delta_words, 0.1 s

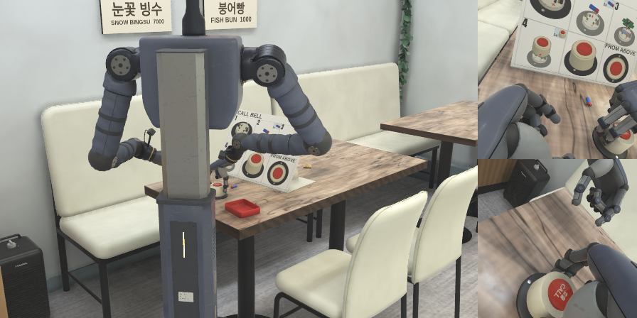R -87 680 1899, 1 100 1, -84 0 55, 52, tips 15 13 125, 24 79 125, 5 80 125, -9 40 58, -21 41 53. L -222 634 1973, 69 57 -45, -54 -1 -84, 27, tips 15 -18 124, 15 -76 126, 6 -44 74, -10 -40 66, -21 -39 60. Base. Camera 713, 0 28 96, 100 1 0

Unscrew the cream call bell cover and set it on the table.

R right 1 up 1 tipnear 1 ccw 25 close 15t502531494i499486498m500485497r499501499l500500499 L left 1 tipaway 0 open 1t500500500i500500500m500500500r500501500l500501499 B500500500
